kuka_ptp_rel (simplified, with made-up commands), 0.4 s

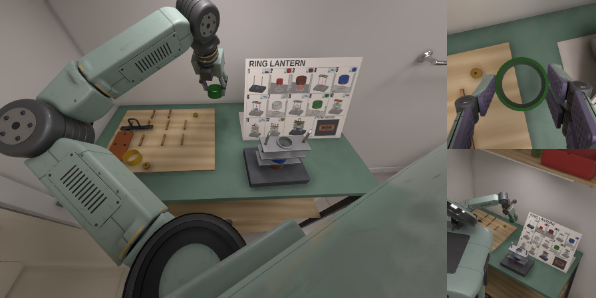R joints -33 106 66 108 85 88 -42, 700 -240 189, 36 -27 -89, -61 -79 -1, 57. Torso joints 618. Base. Head -27 52. Camera 223 -34 481, 55 -28 -79, -45 -89 0

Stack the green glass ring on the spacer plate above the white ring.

PTP_REL {A1 3.38, A2 2.46, A3 -4.39, A4 6.80, A5 -4.88, A6 0.44, A7 -3.73}
GRIP(50.8)
